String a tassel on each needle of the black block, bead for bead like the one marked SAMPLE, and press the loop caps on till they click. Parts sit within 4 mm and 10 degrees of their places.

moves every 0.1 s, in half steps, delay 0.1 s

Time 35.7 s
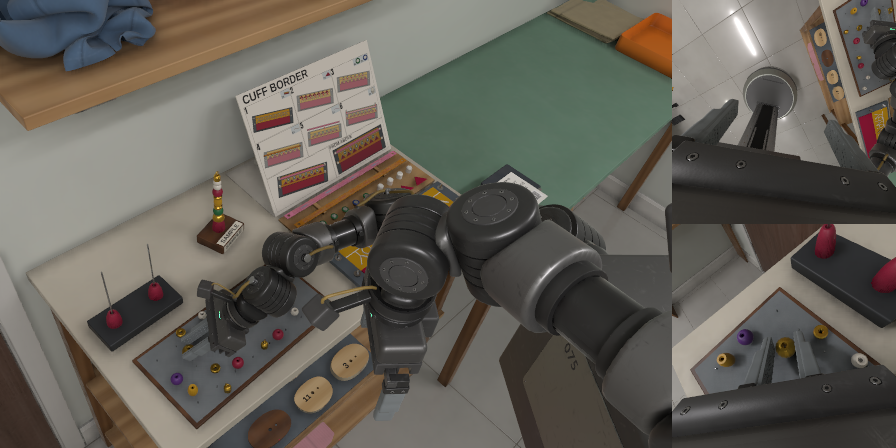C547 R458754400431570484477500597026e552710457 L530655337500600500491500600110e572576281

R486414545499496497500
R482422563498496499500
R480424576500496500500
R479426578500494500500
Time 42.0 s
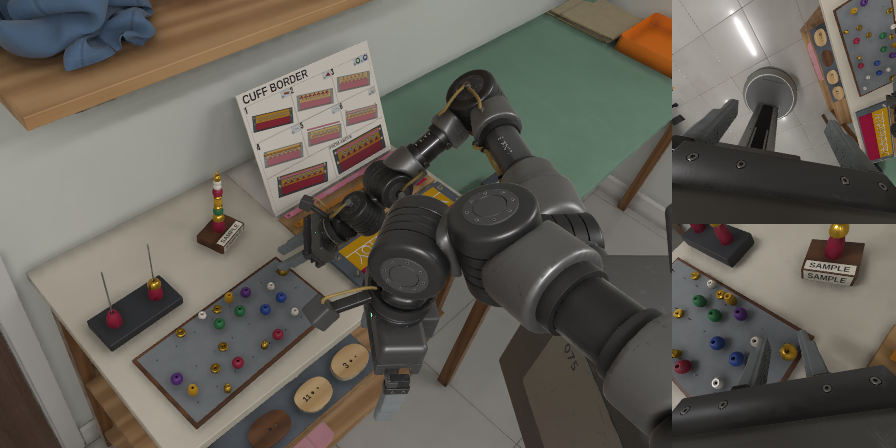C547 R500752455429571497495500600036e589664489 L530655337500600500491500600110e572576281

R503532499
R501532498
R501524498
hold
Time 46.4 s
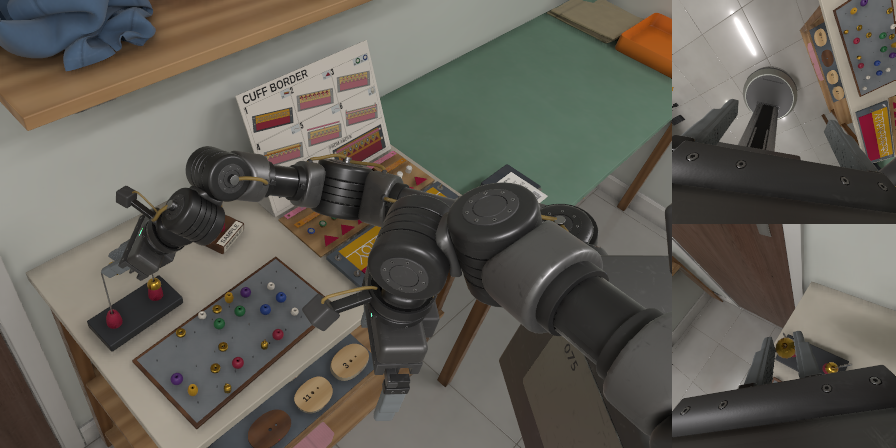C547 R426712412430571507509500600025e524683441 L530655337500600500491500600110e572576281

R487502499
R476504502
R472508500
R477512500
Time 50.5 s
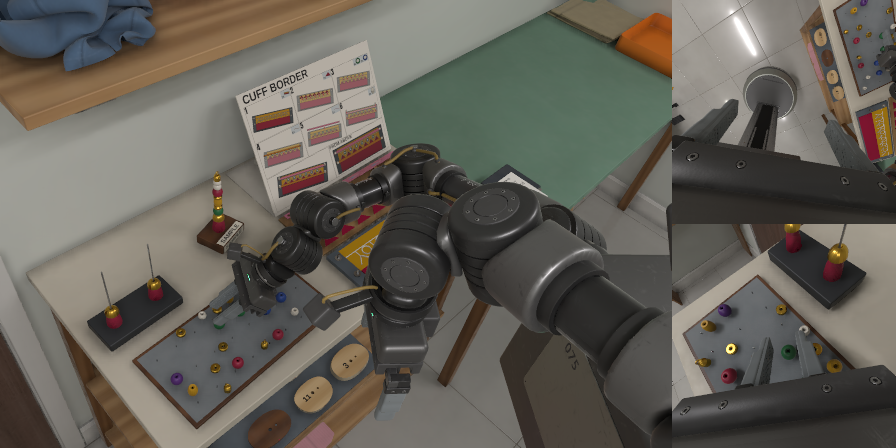C547 R470752416433571478469500595030e565698472 L530655337500600500491500600110e572576281

hold
R502500501
R502502501
R501514503
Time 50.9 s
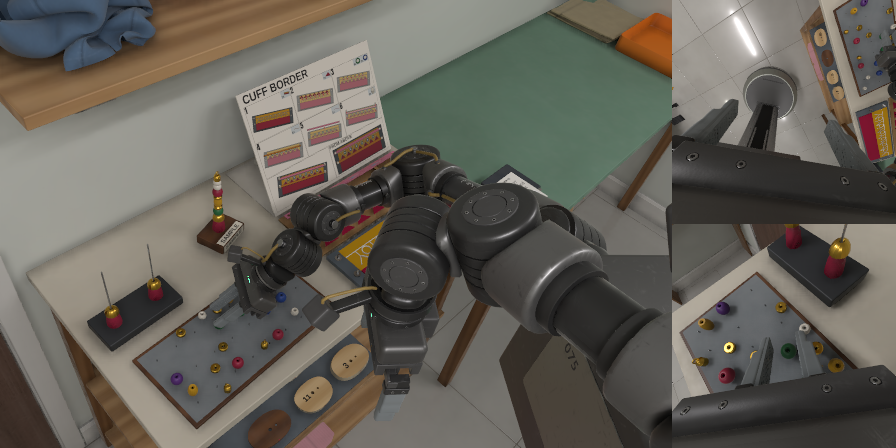C547 R470752416433571478469500595030e565698473 L530655337500600500491500600110e572576281

R500528500
R500532500
R500526500
R502514501
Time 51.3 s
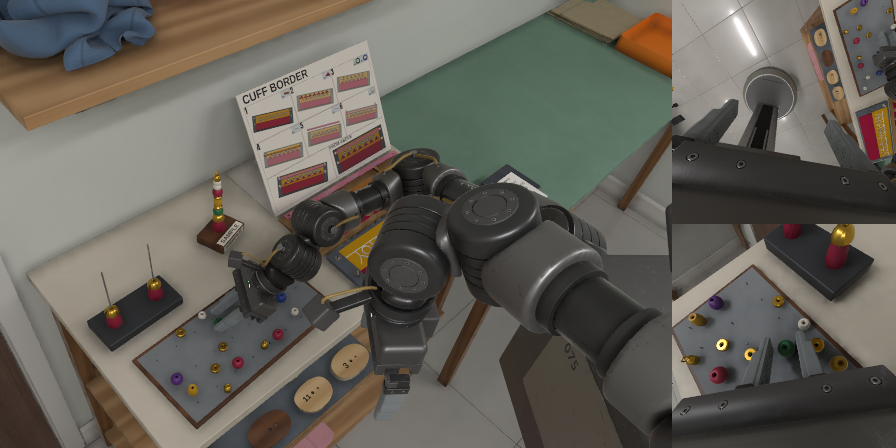C547 R470757416433571478469500595030e566701472 L530655337500600500491500600110e572576281

hold
hold
R499500497500500500487
hold
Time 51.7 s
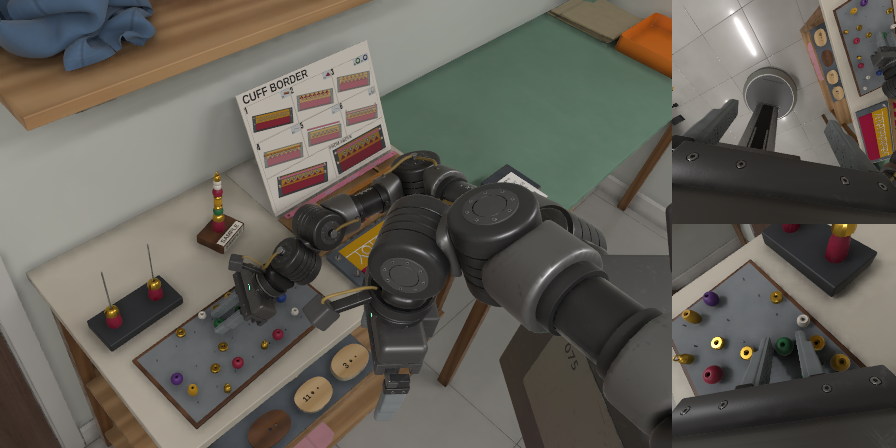C547 R470758416433571478469500595030e566701471 L530655337500600500491500600110e572576281

hold
hold
hold
R500498500500500500493
R500498500500500500504
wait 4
R502486501
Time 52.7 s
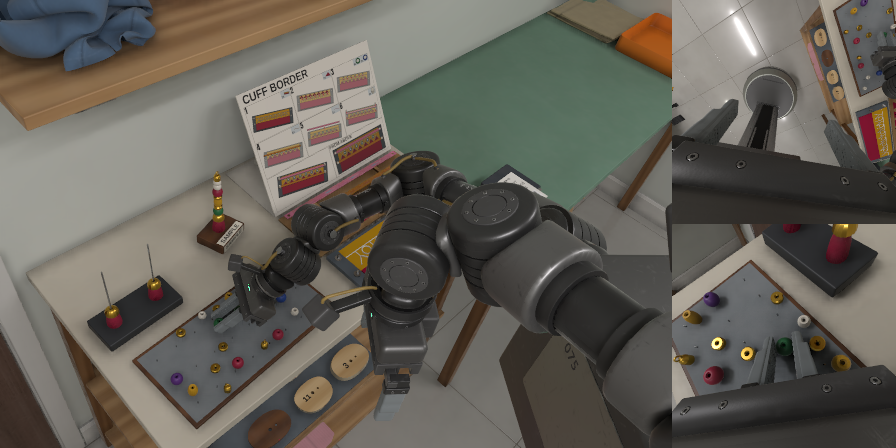C547 R470758416433571478469500595022e566701471 L530655337500600500491500600110e572576281

R501466503
R494440506
R486422508
R472416521
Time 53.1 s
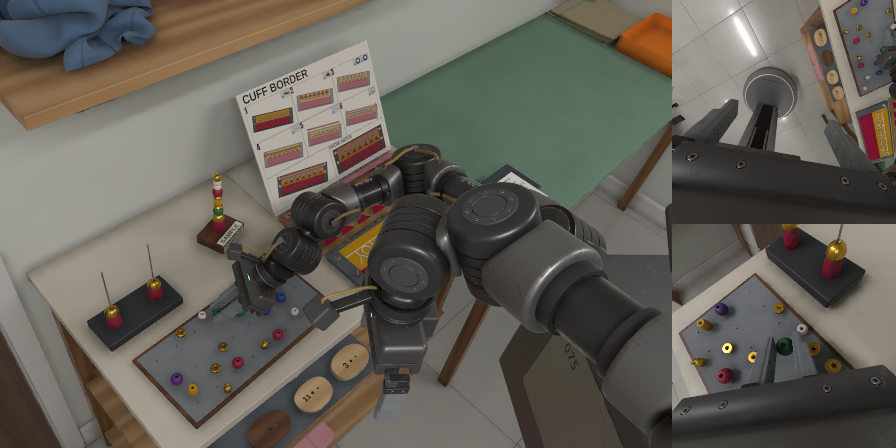C547 R469747417433571478470500595022e564695473 L530655337500600500491500600110e572576281

R459416532
R450420538
R449422540
R449422540
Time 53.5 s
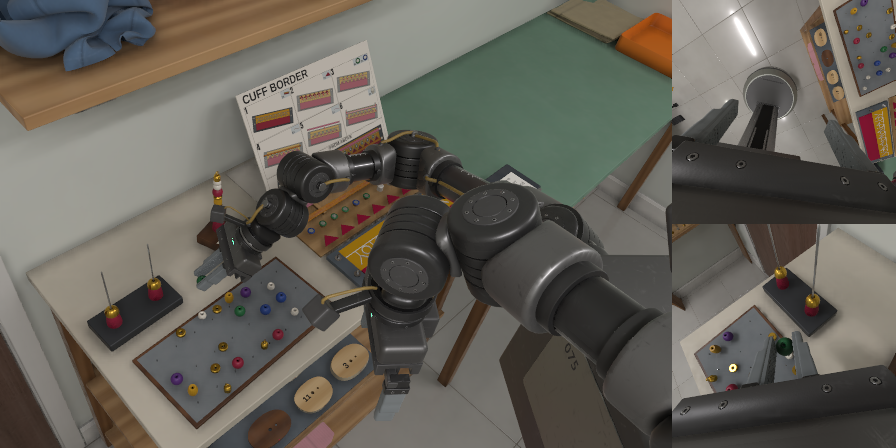C547 R459729425433571478469500595022e558687473 L530655337500600500491500600110e572576281

R450424538
R447430532
R443440523
R450462506
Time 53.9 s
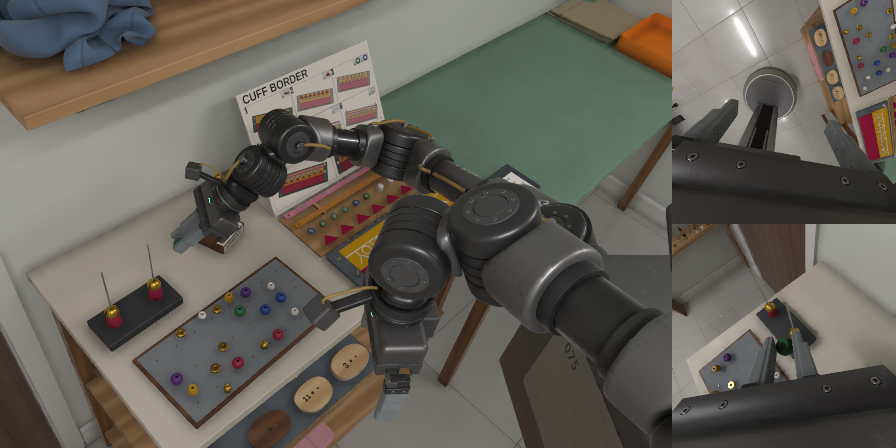C547 R448714432433571478469500595022e549681469 L530655337500600500491500600110e572576281

R463482497
R480494495
R494498499
hold
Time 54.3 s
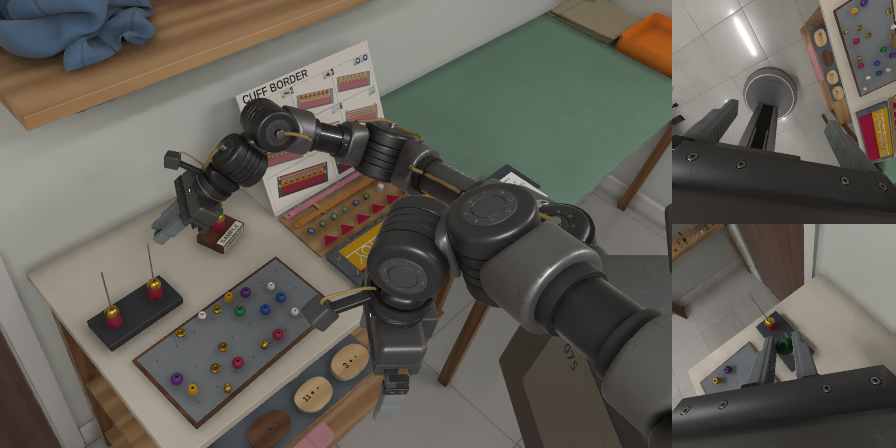C547 R443712432433571478469500595022e544680466 L530655337500600500491500600110e572576281

hold
R487502495
R471504490
R470508488
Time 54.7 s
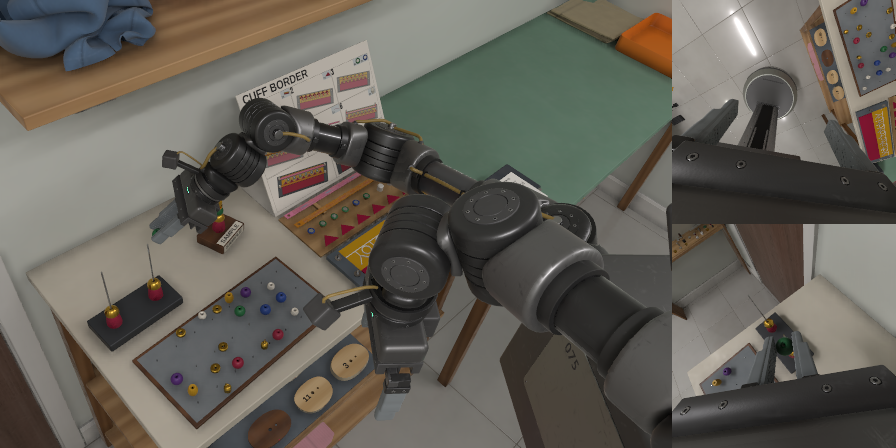C547 R440712431433571478469500595022e542680464 L530655337500600500491500600110e572576281

R478514490
R487520495
R498528499
R502544501
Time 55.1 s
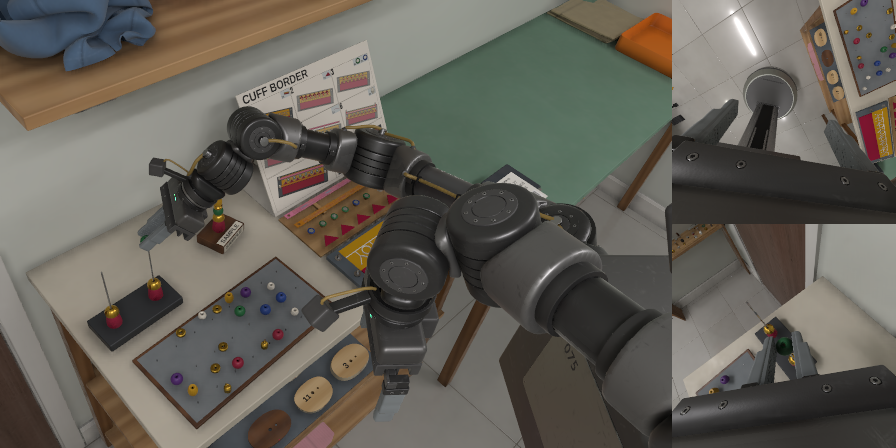C547 R437717430433571478469500595022e540682462 L530655337500600500491500600110e572576281

R502562501
R500570500
R500572500
R502570501
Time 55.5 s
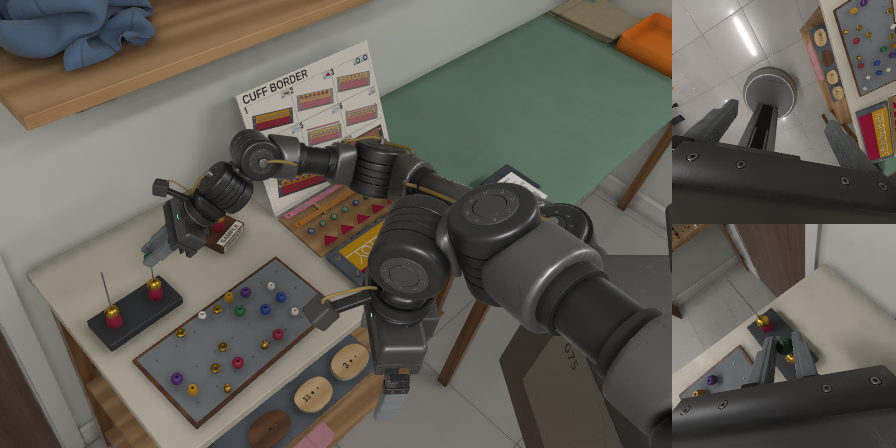C547 R437731430433571478469500595022e542688461 L530655337500600500491500600110e572576281

R502562501
R500546500
R500530500500500500510
R500514500500500500509
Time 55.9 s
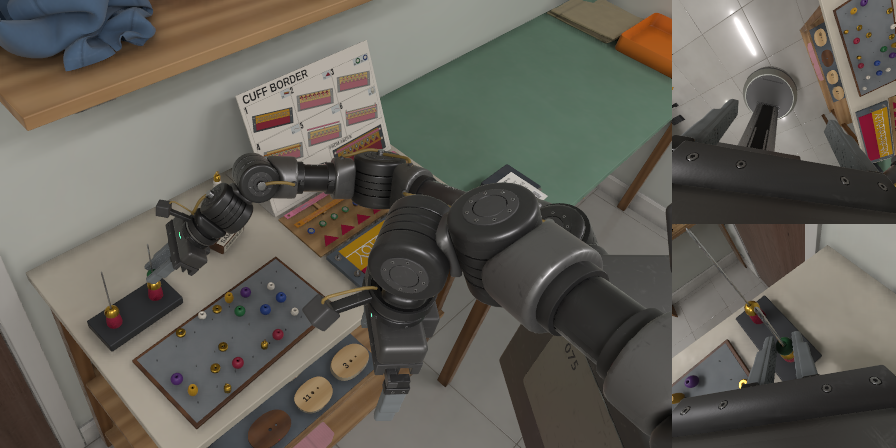C547 R437742430433571478469500595022e543693460 L530655337500600500491500600110e572576281

hold
hold
hold
hold
R511492502
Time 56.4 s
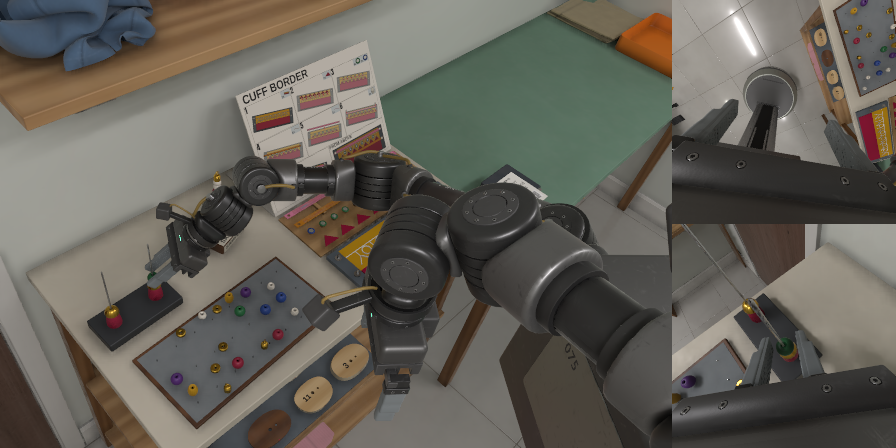C547 R437742430433571478469500595031e543693460 L530655337500600500491500600110e572576281

R524484507
R546476512
R561474514499502502500
R570486506499510502500
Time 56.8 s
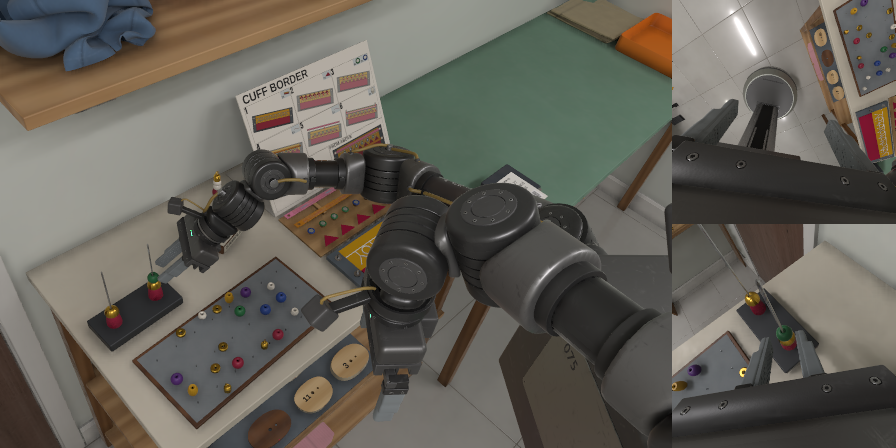C547 R445738432432571479470500596031e551691467 L530655337500600500491500600110e572576281

R576504493500518500500
R577516482500524500500
R579524479500528500500
R582526478500530500500
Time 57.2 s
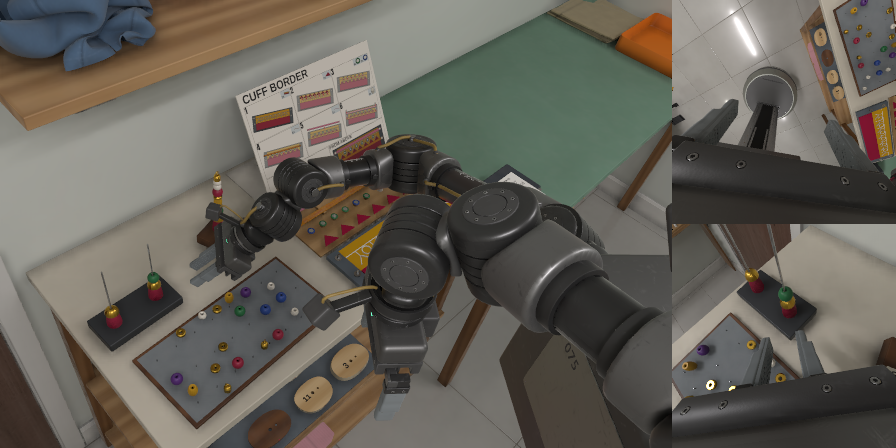C547 R462741429430570491487500599031e562692474 L530655337500600500491500600110e572576281

R581528480500528500500
R570532483501524498500
R559536485499520497500
R535536490500512500500
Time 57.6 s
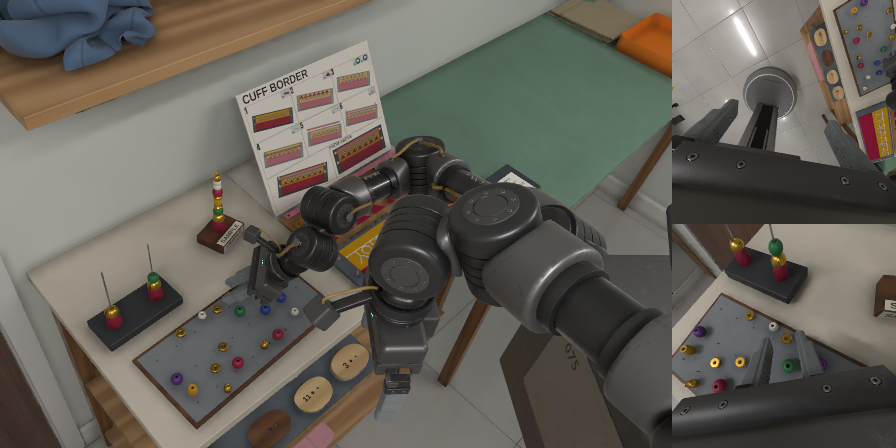C547 R478747425429571504506500600031e567695475 L530655337500600500491500600110e572576281

R514532496500506500500
R502520501
R500506500
hold
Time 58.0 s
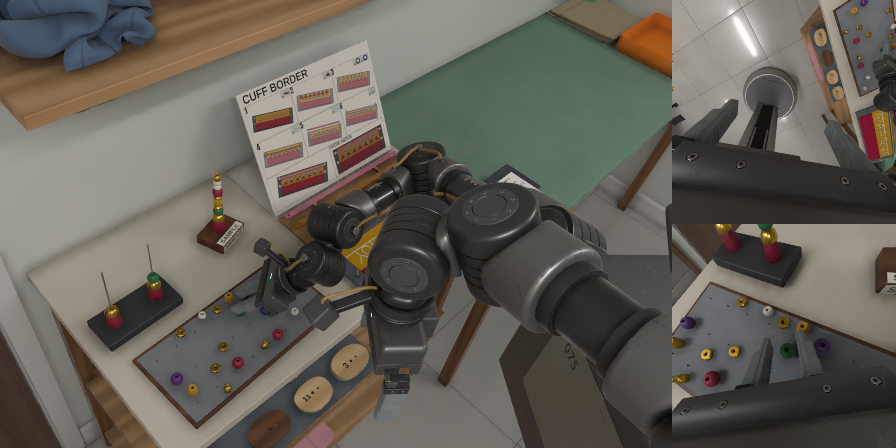C547 R480752425430571506509500600031e568697474 L530655337500600500491500600110e572576281

hold
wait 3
R498500499
hold
hold
